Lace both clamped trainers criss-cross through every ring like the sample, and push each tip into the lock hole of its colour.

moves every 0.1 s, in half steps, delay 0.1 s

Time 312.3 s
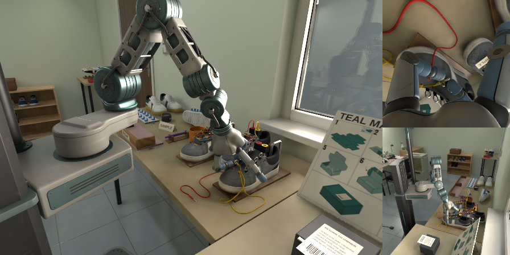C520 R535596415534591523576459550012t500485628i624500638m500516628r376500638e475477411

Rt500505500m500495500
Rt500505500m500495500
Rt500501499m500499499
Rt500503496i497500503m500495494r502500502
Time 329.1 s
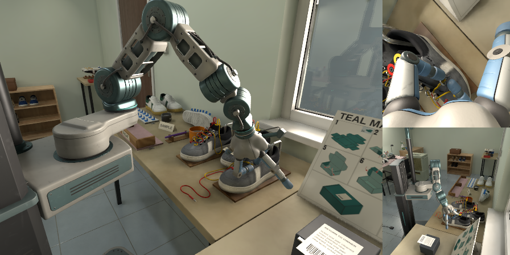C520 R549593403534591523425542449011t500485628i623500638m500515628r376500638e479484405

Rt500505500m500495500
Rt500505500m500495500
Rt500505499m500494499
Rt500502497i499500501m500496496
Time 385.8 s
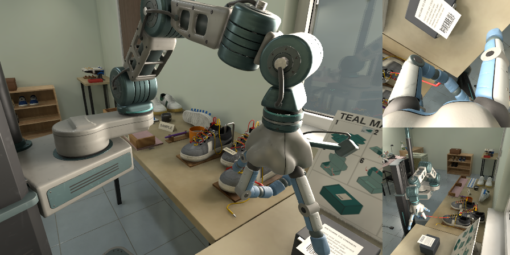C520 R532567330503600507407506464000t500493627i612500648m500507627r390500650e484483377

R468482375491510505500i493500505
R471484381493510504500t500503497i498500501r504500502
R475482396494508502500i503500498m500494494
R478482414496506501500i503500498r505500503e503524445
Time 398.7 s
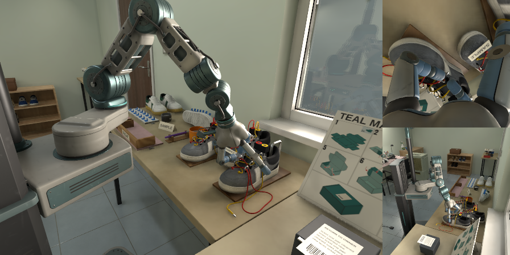C520 R538591418535591523576458550013t500484628i624500638m500516627r377500639e470479415

R504510502
R503506500
hold
R500500500
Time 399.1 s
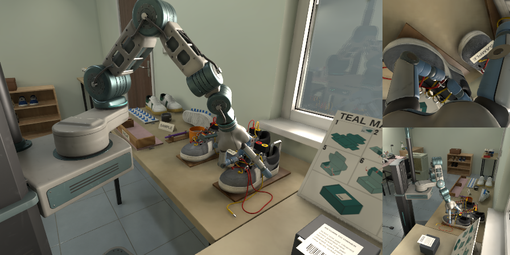C520 R540594418535591523576458550013t500484627i624500638m500516627r376500638e472481414

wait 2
Rt500505500m500495500
hold
Rt500505500m500495500
Rt500505500m500495500
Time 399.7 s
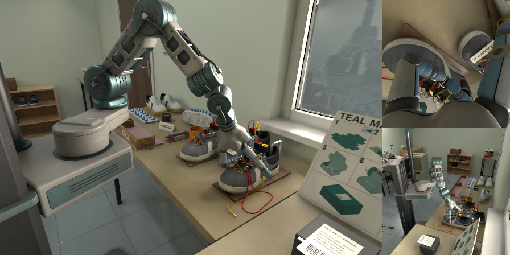C520 R540594418535591523576458550006t500488628i624500638m500513628r376500638e472481414

Rt500505500m500495500
Rt500501499m500499499
Rt500503497i497500503m500495496r502500502
Ri495500504r505500504
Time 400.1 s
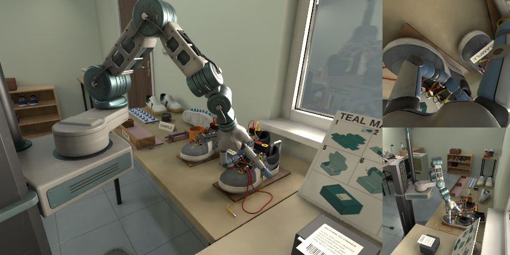C520 R539594418535591523576458550000t500491628i624500638m500510629r376500638e472481414

R497500503i493500506m500494496r506500505
R494500508t500504498i493500505m500494496r507500505
R489498515t500504497i494500505r505500504
R485494523i495500504m500495495r504500503
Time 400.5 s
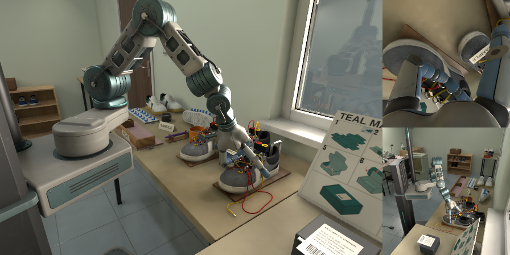C520 R539594419535591523576458550000t500492627i618500643m500508628r382500643e471481415

R483484527i496500503r503500503
R484468524i496500503m500495495r504500503
R480452520497498503500t500502499m500497497r505500503
R470440517491496505500
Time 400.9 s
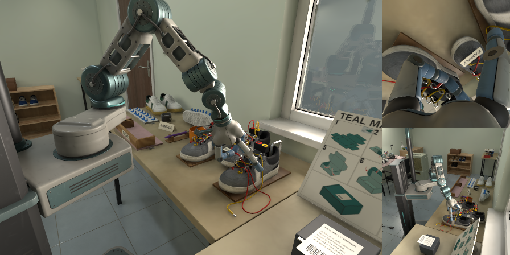C520 R536590424535591523576458550000t500493627i613500647m500508627r386500646e467478418

R452436514483494511500t500502498i498500501m500496497r503500502
R428436514471492519500i498500501
R409438516467490523500i498500501m500495496r502500501
R396440525471490522500t500503497
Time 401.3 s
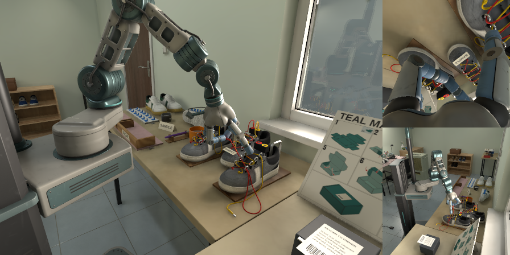C520 R525577427527595513576471558000t500493627i610500649m500508627r390500649e453469426

R388444531481488518500m500494495
R380448538490486516500t500504496
R376452542494486515500m500494494
R375452545497486515500m500493494
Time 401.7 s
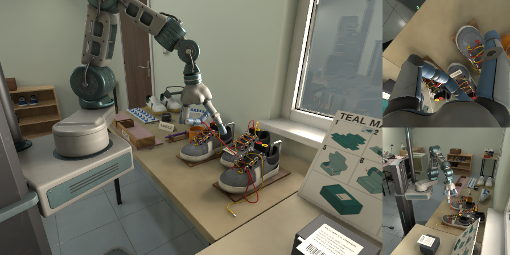C520 R501565433515599500573489567000t500492627i609500650m500508627r392500650e431462433

R375452545499486514500t500505496i499500501m500493493r500500501
R377450546499486514500
R381452545499486514500t500505495i497500502m500492492r502500502
R393456540500488513500
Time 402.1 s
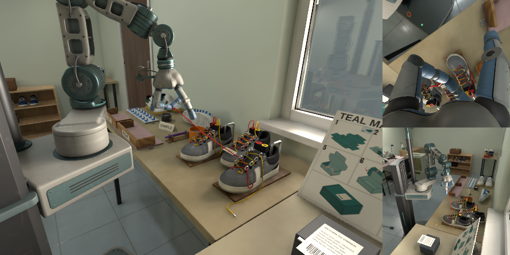C520 R475555442506600500567496574000t500493627i608500650m500508627r392500650e406460431

R410462533501492510500t500506494m500491491r502500501
R430466525i497500501m500490491r502500501
R450474518
R469482513t500507493i496500502m500489489r503500502
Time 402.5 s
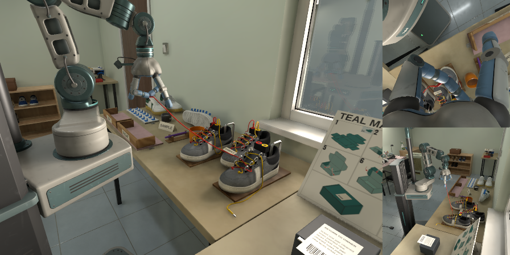C520 R455546450501600500562500578000t500493627i605500652m500508627r394500652e390462425

R484490509i496500502m500490490r504500502
R493496504t500504496i495500503m500493494r504500502
Rt500503497i495500502m500495495
Rr504500502
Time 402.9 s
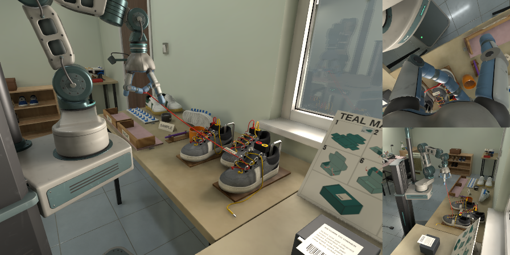C520 R450544452500600500562500578000t500493627i601500654m500508627r398500654e386462423

Ri498500501
Rr503500501
hold
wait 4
R516500494
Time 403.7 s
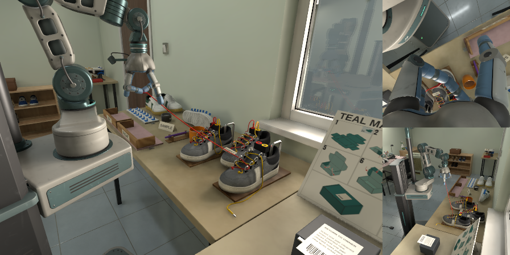C520 R450544451500600500562500578000t500493627i597500656m500508627r403500656e386462423

R535502489
R563508479500510500500
R585512471500524500500
R597518466500550500500
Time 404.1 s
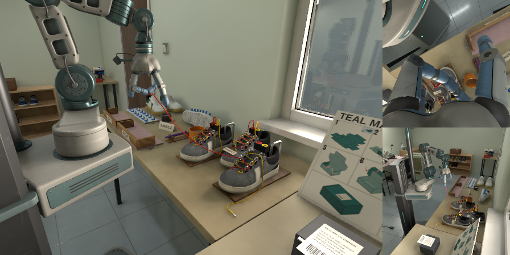C520 R457544449500600500564500577000t500493627i597500656m500508627r403500656e392461426

R599522466499576498500
R598526465499594498500t500504496m500494494
R597528466500602497500t500505495m500493493
R597530466500606497500m500492492
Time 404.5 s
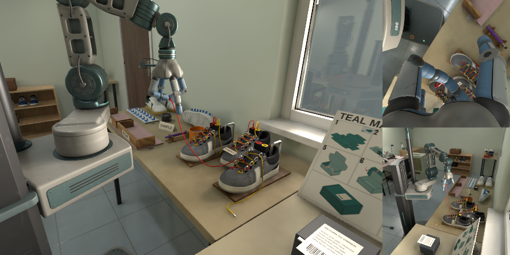C520 R478549442499600500594501535000t500493627i597500656m500508627r403500656e411460433

R597530466500606497500t500506494m500491491
R597528466500606497500t500507493m500489490e599516500
R597528466500606500500t500508492m500488488e598522496
R597528466502606499500e597526491
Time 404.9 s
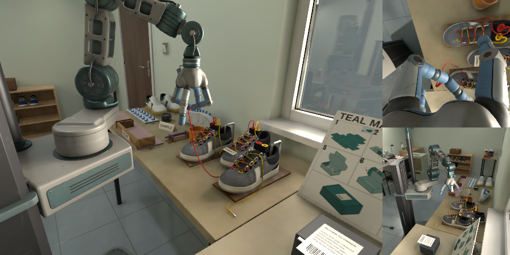C520 R499555434499600500591500459000t500493627i597500656m500508627r403500656e433462433

R598530467500606497500
R598530467500608497500
R598528467499608498500
R597528466499606498500
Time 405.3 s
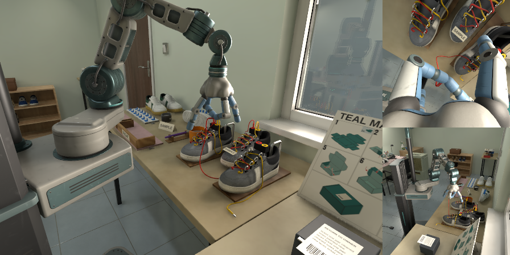C520 R520562427499600500534500406000t500493627i597500656m500508627r403500656e454468431

R597528466500604497500
R596528469500602497500
R595530473500596497500
R585532483500576497500
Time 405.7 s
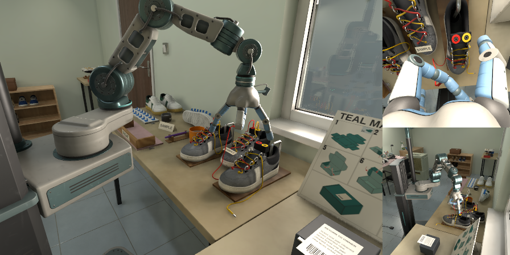C520 R541568419499600500458500409000t500493627i597500656m500508627r403500656e475476426

R573534494500550497500
R557534502499524498500
R543532508499508498500e535536502
R528526508e521528503
